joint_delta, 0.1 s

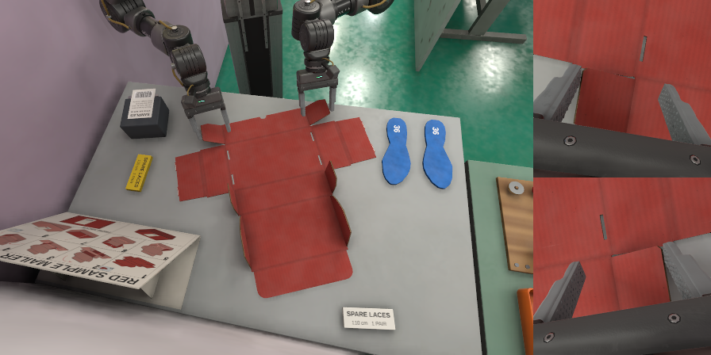R joints -12 21 -39 118 25 -68 15, 367 -182 64, 50 8 -86, 9 -100 -4, 81. L joints 1 19 -70 114 81 -69 -8, 345 144 61, 50 -1 -87, 4 -100 3, 80. Torso joints 915. Base. Camera 866 -51 798, -40 1 -92, 15 99 -6

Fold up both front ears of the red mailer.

R473495571467364548579499 L454545568489262526696499 B500500500
